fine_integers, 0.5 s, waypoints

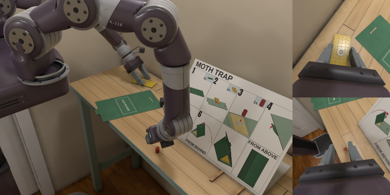R 336 -326 76, 18 61 -77, 95 -30 -2, 44. L 613 91 18, 24 -60 -76, -93 -37 0, 55. Base. Camera -108 -844 695, 51 66 -55, 78 -62 -1
33593,-32588,7648,-21129,-15464,-7501,4391,61346,9097,1844,21814,-14825,8015,5506,0,0,0

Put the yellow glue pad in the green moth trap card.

33596,-32593,7645,-21129,-15463,-7503,4391,60943,8879,4522,21746,-14908,7964,4706,-13,-10,-2
